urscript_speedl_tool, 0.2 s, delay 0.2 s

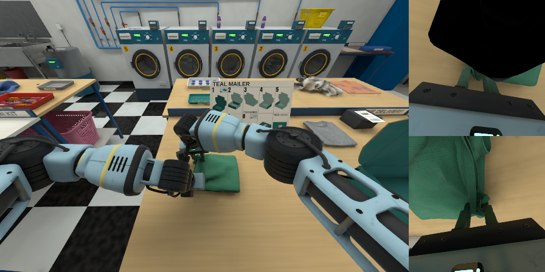R -23 495 391, 18 98 9, -98 18 2, 27. L -36 494 263, 19 91 36, 98 -17 -7, 26. Base. Head 0 42. Camera 514, 0 67 74, 100 0 0

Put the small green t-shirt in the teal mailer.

speedl(in_tool([0.001, -0.011, 0.003, 0.14, 0.00, -0.01]), a=5) # right
rq_move(213) # right
speedl(in_tool([0.000, 0.010, 0.003, -0.17, 0.01, 0.00]), a=5) # left
rq_move(211) # left
set_base([0.000, 0.000, 0.00])
set_head([0.00, 0.00])
